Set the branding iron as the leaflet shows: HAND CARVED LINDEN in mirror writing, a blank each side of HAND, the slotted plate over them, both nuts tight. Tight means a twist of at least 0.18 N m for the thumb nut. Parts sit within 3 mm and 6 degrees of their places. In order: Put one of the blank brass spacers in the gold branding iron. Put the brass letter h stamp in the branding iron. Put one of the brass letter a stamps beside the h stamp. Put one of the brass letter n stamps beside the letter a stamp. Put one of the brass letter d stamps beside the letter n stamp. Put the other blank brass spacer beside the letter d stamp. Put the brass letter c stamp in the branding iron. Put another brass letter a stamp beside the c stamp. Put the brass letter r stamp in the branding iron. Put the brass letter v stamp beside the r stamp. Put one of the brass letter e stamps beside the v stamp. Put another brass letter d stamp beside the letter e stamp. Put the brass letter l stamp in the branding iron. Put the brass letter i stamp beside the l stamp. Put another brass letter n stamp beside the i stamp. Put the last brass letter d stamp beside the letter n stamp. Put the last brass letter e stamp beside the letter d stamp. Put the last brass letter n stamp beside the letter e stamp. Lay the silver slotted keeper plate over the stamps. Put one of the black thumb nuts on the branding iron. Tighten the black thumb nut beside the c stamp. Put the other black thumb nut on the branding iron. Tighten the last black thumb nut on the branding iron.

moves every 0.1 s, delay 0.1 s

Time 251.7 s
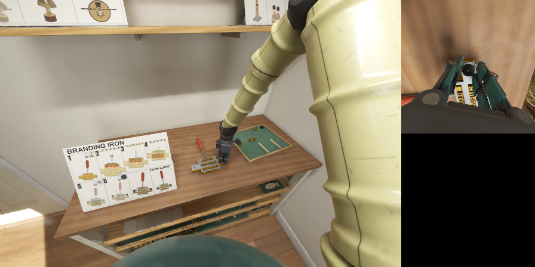C540 R530656379500600501488501401032e548492326

R501500500500445500500e539507505
R501500500500443500500
R499500499500443500500
R499500500500443499500e542513505
R500500500500442499500
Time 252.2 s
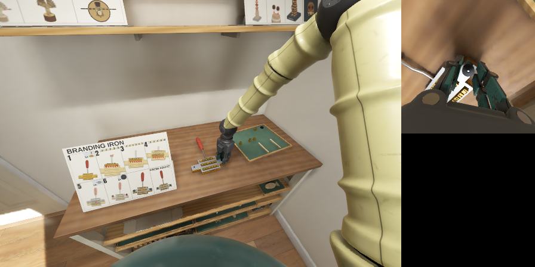C540 R530656379499600500574501433032e567495328

R501501500500442500500
R500501500500443500500e542520504
R499501499500443500500
R500501499500443500500
R500501500500443500500e534523503
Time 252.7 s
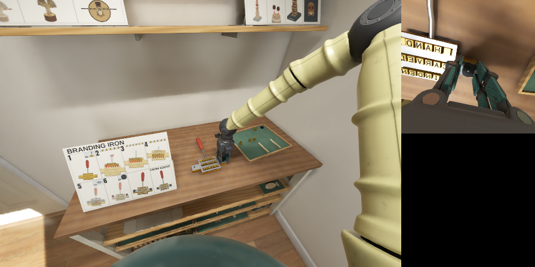C540 R530656379500600500594500534032e589505331

R500501500500444500500
R500501500500445500500e528522502
R499501499500445500500e524521502
R499501499500445499500e522520501
R500501500501446500500
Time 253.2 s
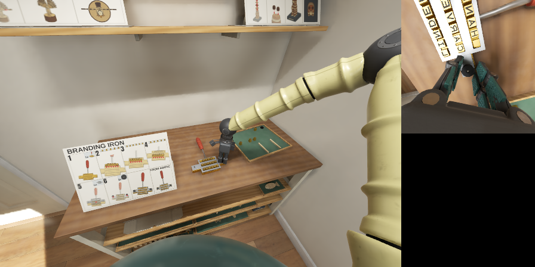C540 R530656379499600500516500599031e605517332

R500501500500447500500e517517500
R500501500500447499500
R500501500500448500500e513515501
R499501499500448500500e514516500
R500501499500448500500
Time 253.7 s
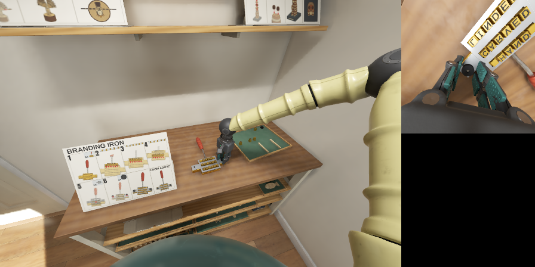C540 R530656379500600500426500567032e615526332

R500501500500448500500e510514500
R500501499500448500500
R499501500501448500500e510513500
R500501500501448500500
R500501499500447499480e507512501
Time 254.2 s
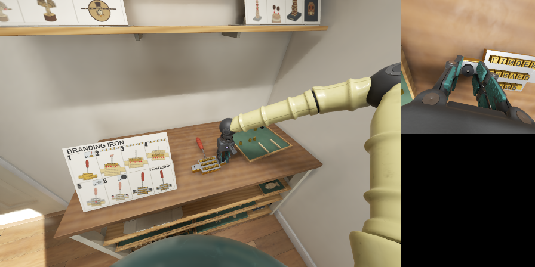C540 R530656379499600501403500476032e620533332

R500501500500461499500
R500501500500483500500
hold
R499501500500500500500
hold
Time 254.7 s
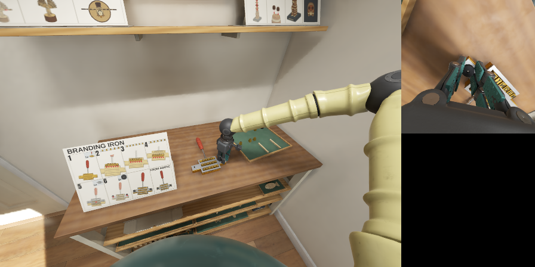C540 R530656379500600500431500428023e622536332

hold
R500501500500523500500
R500501500500545500500e494492500
R499501500500553500500
R499501500500553500500e492490501
R499501500500553500500
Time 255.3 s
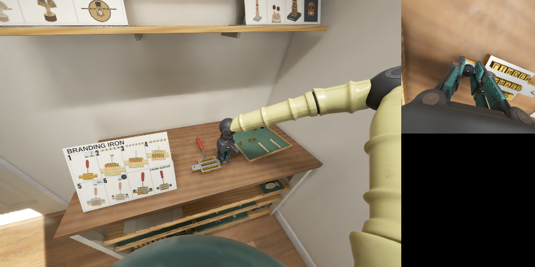C540 R530656379500600500404500471023e620533332

R500501500501553500500e491488500
R500501500501553500500
R500501500500553500500e488486500
R500501500500553500500
R500501500500553500500e486487501
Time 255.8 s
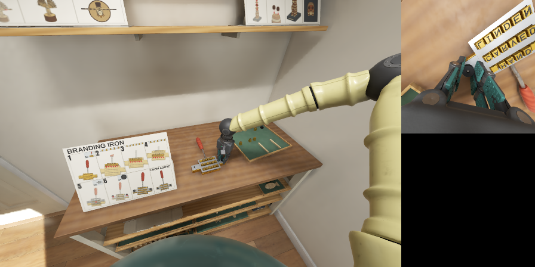C540 R530656379500600500423499564023e615526332

R500501500500553500500
R500501500500553500500e483484500
R500501500500553500500
R500501500500553500500e479482500
R500501500500554500500
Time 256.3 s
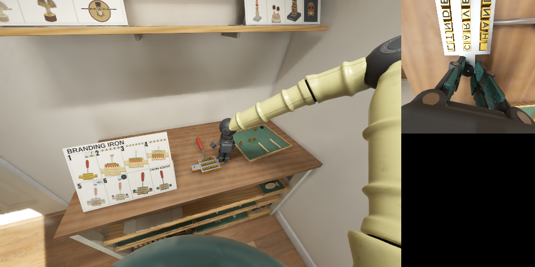C540 R530656379499600500512500599023e606518332

R500501500500556500500e473480500
R499501500500557500500
R499501500500557500500e467479499
R499501500500558500500
R499501500500558500500
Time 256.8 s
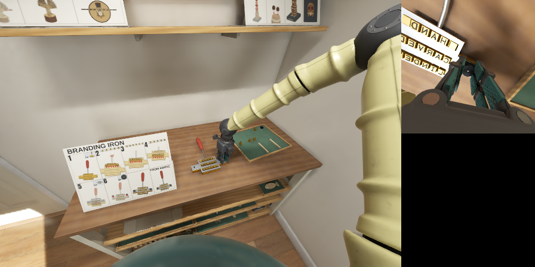C540 R530656379499600501592500539022e592507331

R499501500500557500500e459481497
R499501500500558500500
R499501500500558500500
R499501500500558500500e457487496
R499501500500557500500
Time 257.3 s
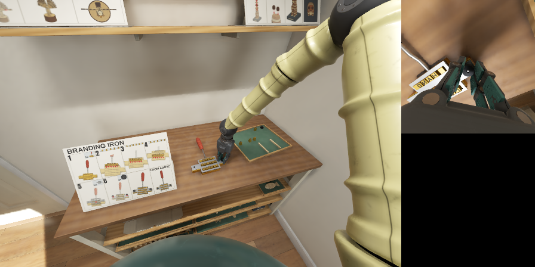C540 R530656379499600501577501437022e570496329

R499501500500557500500
R499501500500557500514e461494496
R499501500500541500509
R499501500500517500500
hold
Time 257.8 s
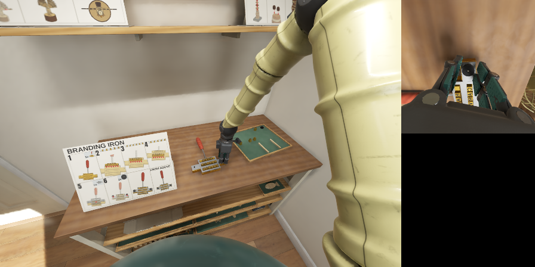C540 R531656379499600500490500400035e552492327

R500501501
R500501501500483499500
R500501501501459499500
R500501500501446500500e534507505
R500501499500442500500
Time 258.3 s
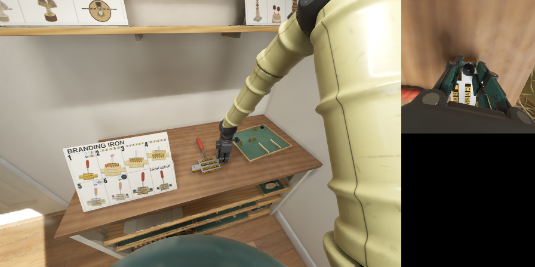C540 R530656379500600500515500401031e556493327

R501502500500442499500e541512506
R501502501500442499500
R500502500500442500500
R500502499500442500500e542519505
R500502499500443499500
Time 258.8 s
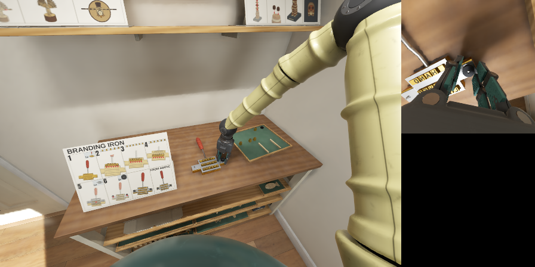C540 R530656379499600500594501466032e578499330

R500502500500443500500e538523504
R500502499500443500500e538524503
R501502499500443500500
R500502499500444499500e528522502
R500502500501444499500
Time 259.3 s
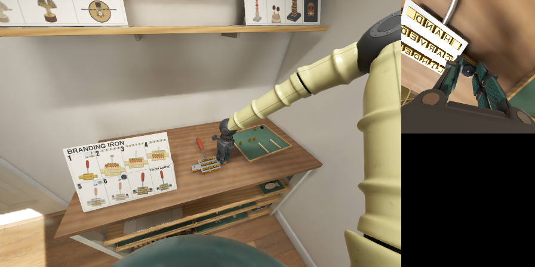C540 R530656379499600500574501567032e598511332

R500502500501445500500e523520501
R501502500500446500500
R500502500500446499500e518519502
R500502500501447499500
R500502500500448500500e515516500
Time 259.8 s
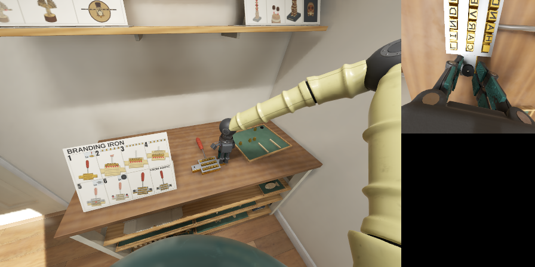C540 R530656379499600500480500598031e610522332

R501502500500448500500
R500502500500448500500e513515500
R500502500501448499500
R499502500500448500500e510514501
R500502498500448500500e509515501
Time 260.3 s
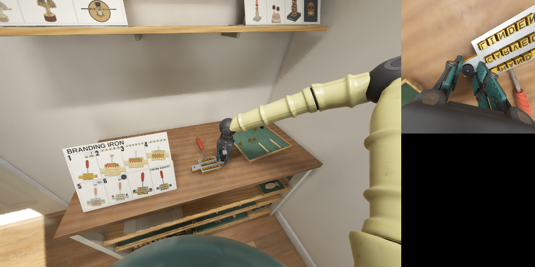C540 R530656379500600501408499539032e617529332

R500502499500448500500e510514500
R500502500500448499500
R500502500500448499500e506511501
R500502499500460499480
R500502499500481500500
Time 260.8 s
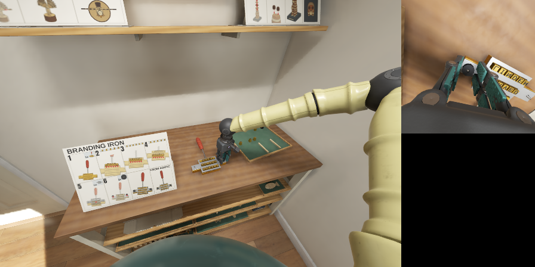C540 R530656379500600500416500445032e622536332

R500502499500495500500
hold
hold
hold
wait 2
R500502500500522500500e491488501
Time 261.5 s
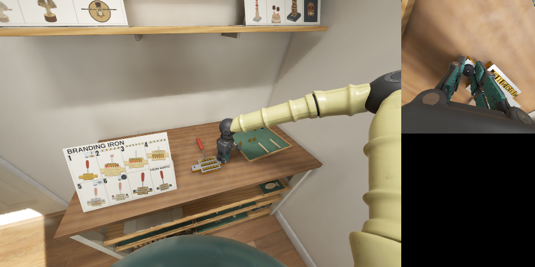C540 R530656379500600500427500431023e622537332

R500502500500543500500
R499502500500552500500e488485501
R499502500500554500500
R500502500500555500500e488487501
R499502500501555500500e489488500
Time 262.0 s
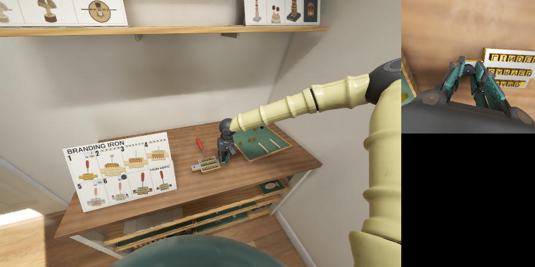C540 R530656379500600500400500493023e617530332

R499502500500554500500
R499502500500554500500e485485501
R499502500500555500500
R499502500500555500500e482483501
R499502500500555500500
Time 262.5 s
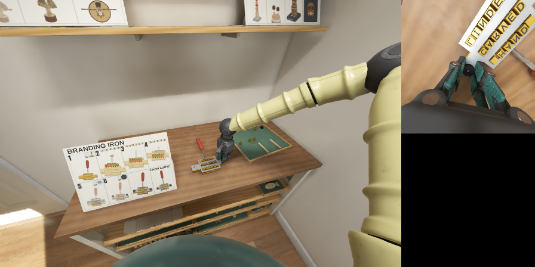C540 R530656379500600500449500586023e611522332

R499502500500554500500e479483500
R499502500500555500500
R499502500500556500500e473480500
R499502500500557500500
R499502500500557500500e467479499
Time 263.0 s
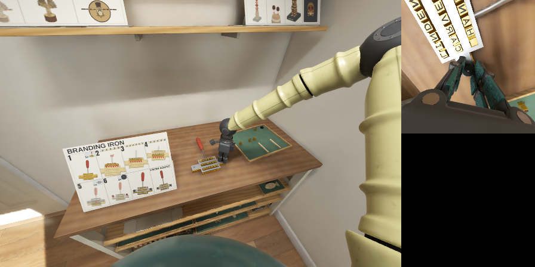C540 R530656379499600500546500589023e599512332

R499502500500557500500
R499502500500558500500e460479498
R499502501500557500500e459481498
R499502501500557499500
R499502501500557500500e456484497
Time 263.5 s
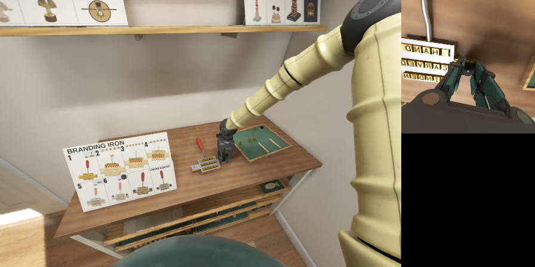C540 R530656379499600500600501505023e581501330

R499502501500557500500e458487497
R499502500500553500500
R499502500500544500500e467493497
R499502500500537500500
R499502500500534500500e476497499
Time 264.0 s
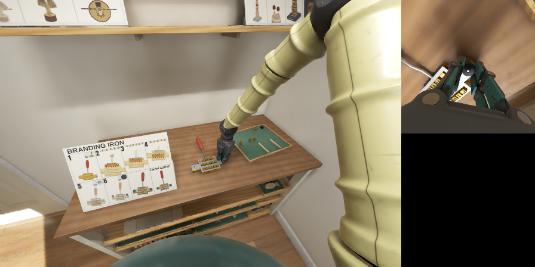C540 R531656379499600500565501424023e562494328

R499502500500533500500
R499502500500533500500
R499502500500533500500
R499502500501533500500e480499498
R499502501501529500500
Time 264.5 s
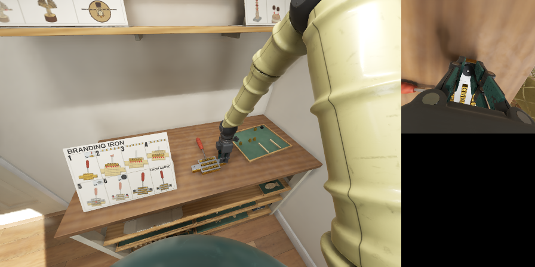C540 R530656379500600500512500401023e550492327

R499502501501519500500
hold
hold
R500500500500500500500
hold
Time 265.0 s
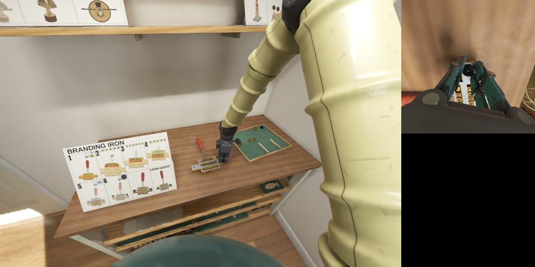C540 R530656379500600500492500400023e546492326

hold
hold
R500500500500500500515
R500500500500500500508
hold
hold
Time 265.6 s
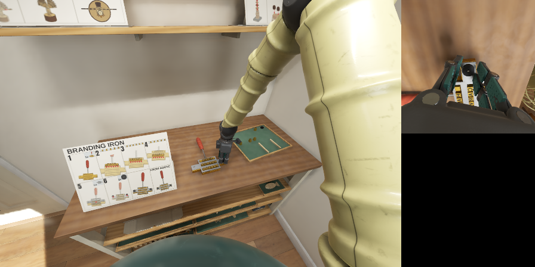C540 R530656379500600500492500400033e546492326

hold
hold
R500491501501501500500
R503482505501500500469
R518483517500497499500
R535489532500495498500
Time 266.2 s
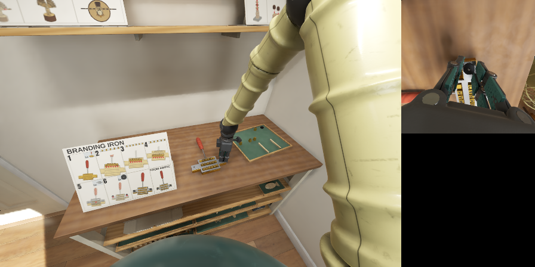C540 R531653379500600501492501400019e547489324

R545496542500493498500
R549498545500491498500e539517514
R549498545500489498500e540520514
R549497546500488497500e535521513
R548498546501487496500e531522513
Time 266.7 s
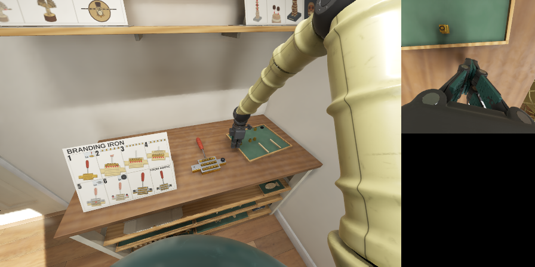C540 R554649401503600500506500400000e565496329

R548499547501487496500
R548499546501487497500
R548499546502486497500
R548499546502486496500
R547500546502486496500
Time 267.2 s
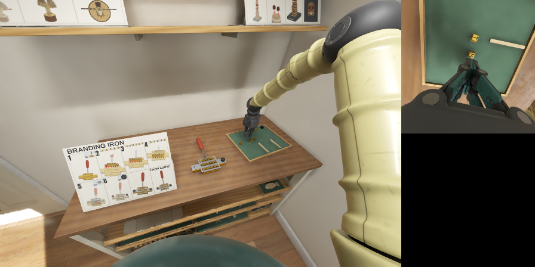C540 R580648426508600502531500405000e582509336

R546500546502487497500e526536512
R547500546503487497500e525539513
R548500546503488497500e521542513
R546500545502489497500
R544501543502490498500
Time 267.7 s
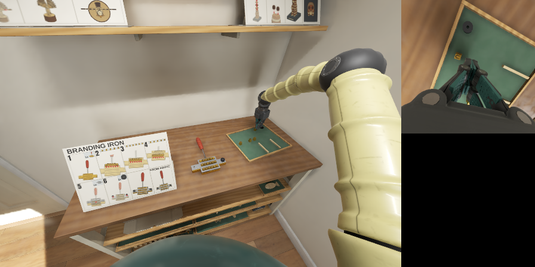C540 R606648451512599507553500415000e595530343

R540502540503492498500
R533504532503494498500
R524506525502496499500
R512509515
R502511506501499499500
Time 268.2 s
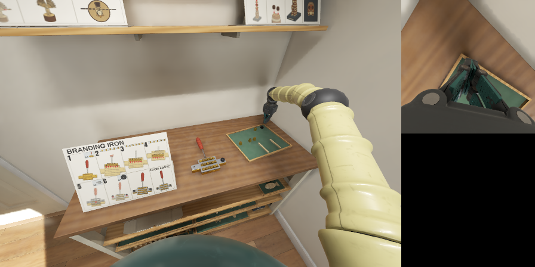C540 R627650470513599510563500423000e598558350

R498507501
hold
hold
hold
hold
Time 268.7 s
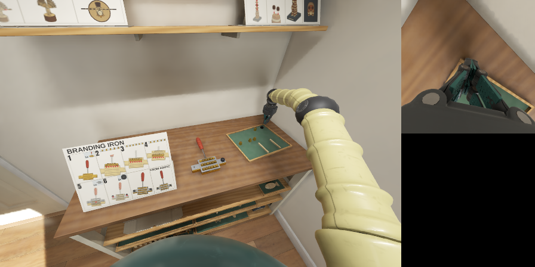C540 R628653471513598511564500423000e597562351

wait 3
R495503497
R491506495
R492509495500499500500
R495511497
R498510499
